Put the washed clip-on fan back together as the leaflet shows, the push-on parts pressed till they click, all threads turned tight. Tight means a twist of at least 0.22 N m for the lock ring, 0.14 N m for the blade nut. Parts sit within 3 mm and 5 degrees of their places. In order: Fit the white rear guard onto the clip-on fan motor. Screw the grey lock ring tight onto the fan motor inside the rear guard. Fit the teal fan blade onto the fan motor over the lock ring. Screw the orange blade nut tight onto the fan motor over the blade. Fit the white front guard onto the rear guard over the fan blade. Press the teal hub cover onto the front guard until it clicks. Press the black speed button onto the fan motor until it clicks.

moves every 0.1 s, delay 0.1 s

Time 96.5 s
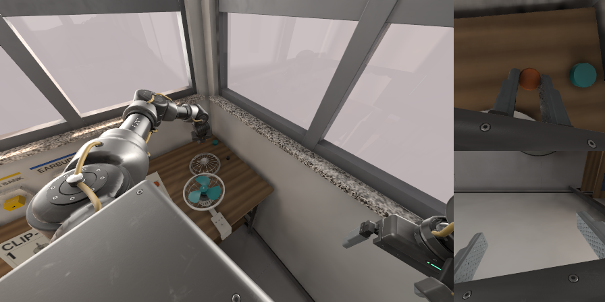C545 R578599263500600500423500564110e624504228 L461662432487587547596500527025e433565366 E540545

L531480452499520500500
L532482452499522500500
L532484451499523500500
L532485450500523500500e491492497
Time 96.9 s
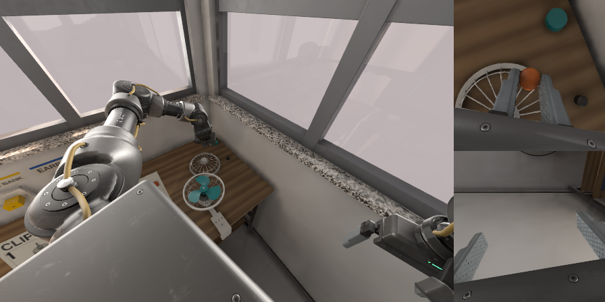C545 R578599263500600500423500564110e623503228 L474653413500588548600500499025e423558364 E540545

L533485450500523500500e496492499
L534486449499523500500e501493501
L533488450499523500500e505494502
L532488450499522500500
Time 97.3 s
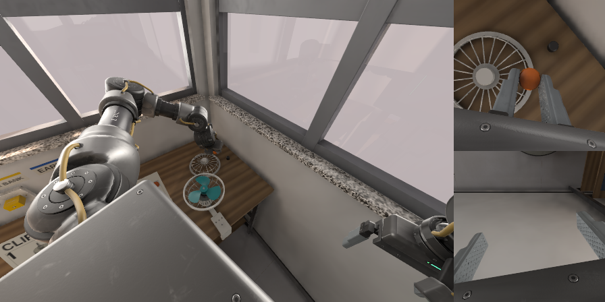C545 R578599263500600500423500564110e623504228 L487647393516588546595500467025e421556363 E540545

L532488449499522500500
L533488448500521500500
L533489448500520500500
L532489450500518500500e537493510
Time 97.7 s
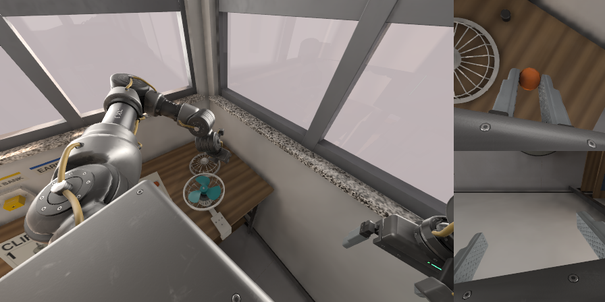C545 R578599263500600500423500564110e623504228 L500642372529588538580500440025e427554365 E540545

L529490454499515500500e542488509
L525491459499512500500e543489507
L518493471499508500500
L511496481500505500500
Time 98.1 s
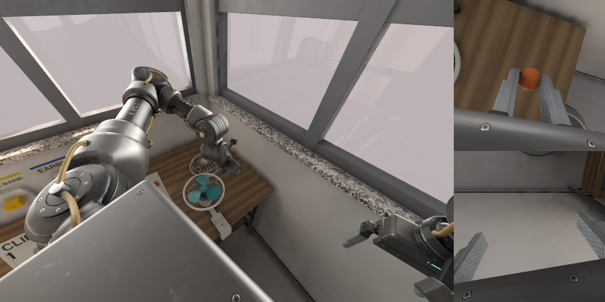C545 R578599263500600500423500564110e623504228 L511638353536588531565500424025e443550368 E540545

L505498491
hold
L500500500
hold
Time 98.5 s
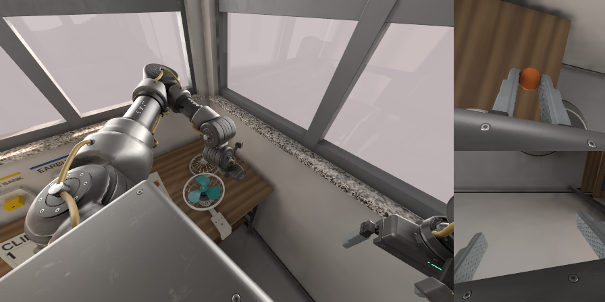C545 R578599263500600500423500564110e623504228 L514636348538588530562500421025e449549368 E540545

hold
B500500505
B500500518
B500500534
L498500501 B500500540
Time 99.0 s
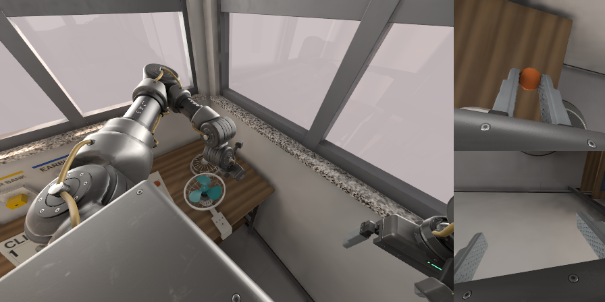C545 R578599263500600500423500564110e623504228 L514636348537588530562500422025e449549369 E540545

B500500531
B498500516
L502500498 B487500513
L503499497 B472499525
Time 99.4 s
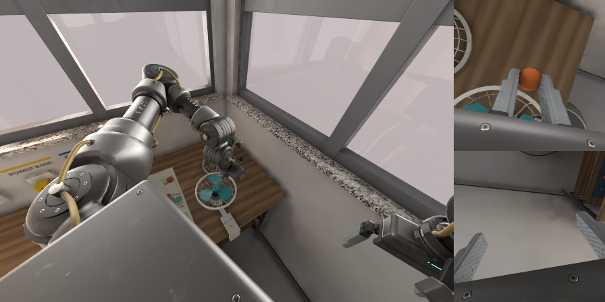C545 R579599262500600500423500564110e624503227 L515637348538588529562499422025e450549367 E540545

B459499539
R492497496 B455498543
L492498498 B460499536
B474499524
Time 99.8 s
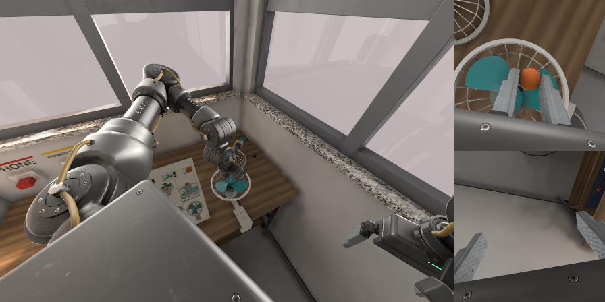C545 R578599263500600500423500564110e623504228 L514636348537588530562500422025e449549369 E540545

L506502502
L511503503
R508503503
hold
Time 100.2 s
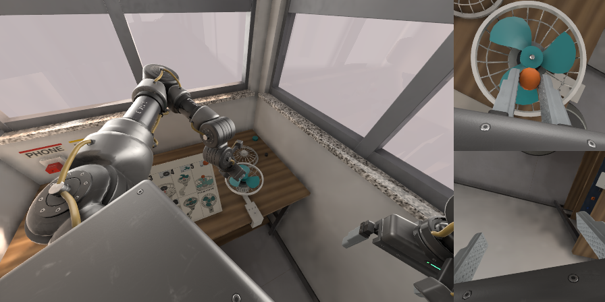C545 R578599263500600500423500564110e623504229 L514636348538588530562500421025e449549369 E540545

hold
hold
L500499500
hold
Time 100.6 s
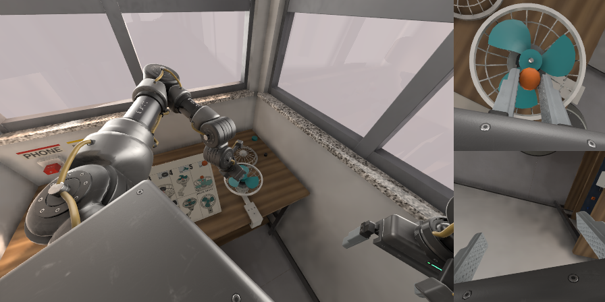C545 R579598263500600500423500564110e625504228 L515636348538588530562500422025e451549369 E540545

hold
hold
L501500502
L506501505
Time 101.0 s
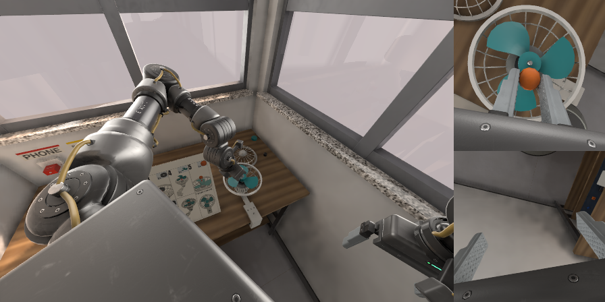C545 R578599262500600500423500564110e623503228 L514637348537588529562500422025e449549368 E540545

L511504509
L513508510
L509509507
L503507502
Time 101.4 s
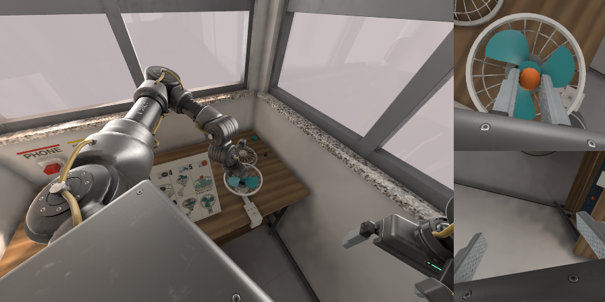C545 R578599263500600500423500564110e623504228 L518638351537588529562500422025e450551368 E540545

L500504500
hold
hold
hold
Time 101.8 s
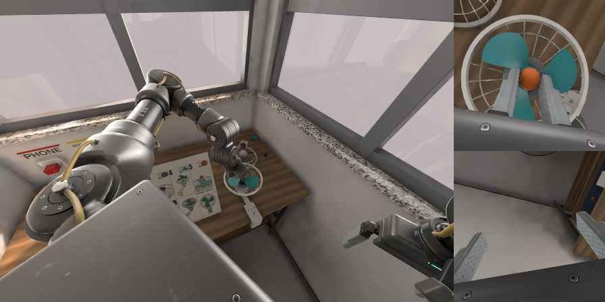C545 R578599263500600500423500564110e624504228 L519640352538588530562500422025e451553369 E540545

L501500499
L501501499
L501504500
L501506500500502500500
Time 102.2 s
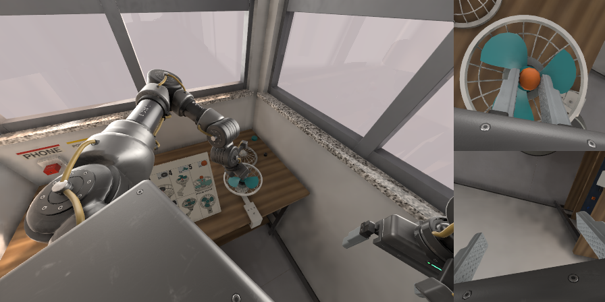C545 R578599263500600500423500564110e623504228 L520640352538588530562500422025e451553368 E540545

L500504500500508500500
L500504499499514500500
L501502499499518500500
L501501499499519500500
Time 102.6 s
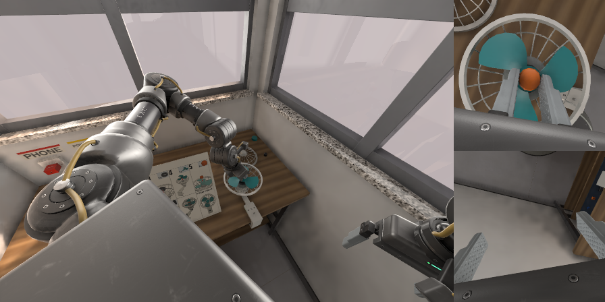C545 R578599263500600500423500564110e623504228 L520642352540588526554501416025e446555368 E540545

L501501499499519500500
L501501499499519500500
L501501499499518500500e482502498
L501501499499517499500
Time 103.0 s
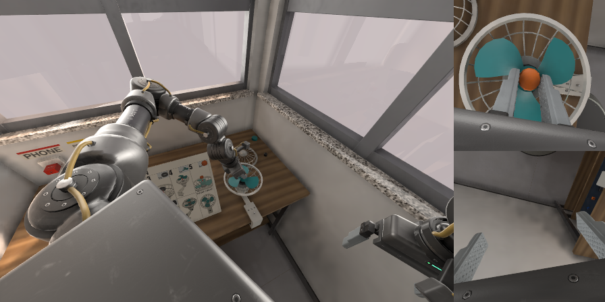C545 R578599263500600500423500564110e624504228 L520642352545588515530501405025e436558367 E540545

L501501499499512499500
L501501499499505500500
hold
hold
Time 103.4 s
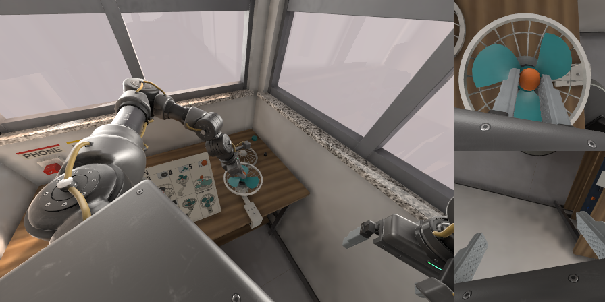C545 R578599263500600500423500564110e624503228 L520642352547588507514501401025e432558366 E540545

L501501499499500500514
hold
hold
L501501500
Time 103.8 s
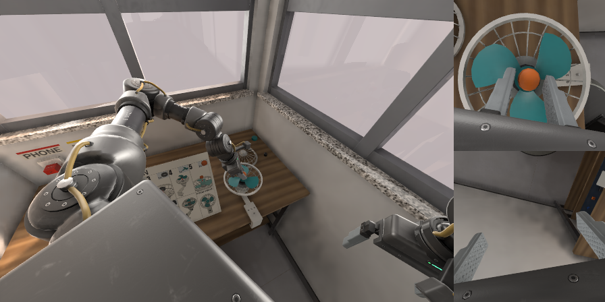C545 R578599263500600500423500564110e623503228 L520642352547588507514500401039e432558366 E540545

L500500500
L499498500500500501500
L499497500499500503500
L500497500499500508500
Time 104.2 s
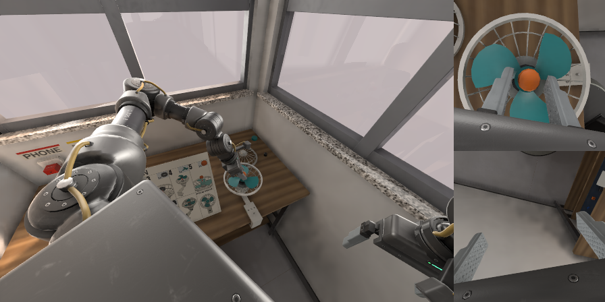C545 R578599263500600500423500564110e623503228 L520641352547588507514500401039e432558366 E540545

L500499500498500512500
L500500499498500515500e541480505
L500501500498500517500
L499500500498500518500
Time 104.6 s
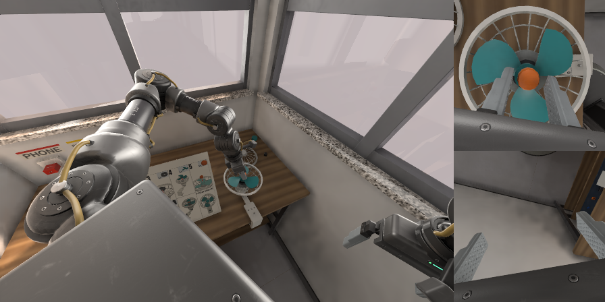C545 R578598262500600500423500564110e623503228 L520641352531595504514500401039e443552368 E540545

L499500500498500518500
L499501500498500516500
L500501500498500514500
L500501500499500510500
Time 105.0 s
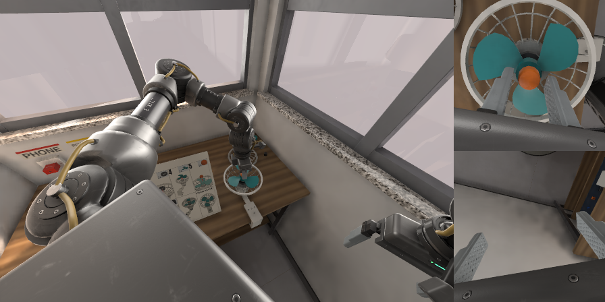C545 R578598263500600500423500564110e623503227 L519641352508600501514500401039e460546368 E540545

L500500500499498506500
L499500500500489503500
L499500500500477501500
L500500500500463500500
